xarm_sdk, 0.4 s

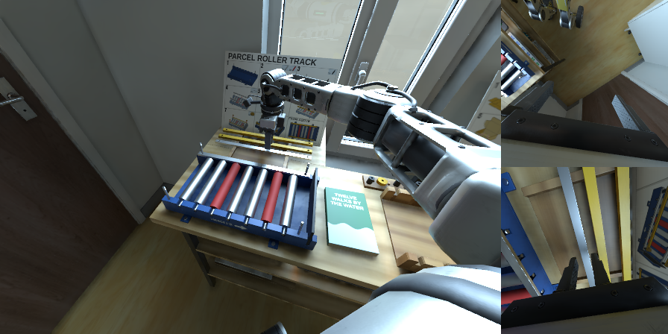R 588 -303 54, -1 0 -100, 77 -64 -1, 25. L 360 329 340, 0 0 -100, 0 100 0, 110. Base. Head -23 44. Camera 116 -32 449, 67 -28 -69, -39 -92 0
right.set_servo_cartesian([588.0, -302.6, 53.7, -179.7, 0.2, 50.4])
right.set_gripper_position(196)
left.set_servo_cartesian([360.4, 329.5, 339.9, -180.0, 0.0, -179.9])
left.set_gripper_position(850)
base.move(0.0, 0.0, 0.0)
head.move(-22.9, 43.5)

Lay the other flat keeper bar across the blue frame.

right.set_servo_cartesian([590.5, -299.8, 34.1, -180.2, 0.1, 50.4])
right.set_gripper_position(166)
left.set_servo_cartesian([360.1, 329.6, 340.1, -179.9, 0.0, -179.9])
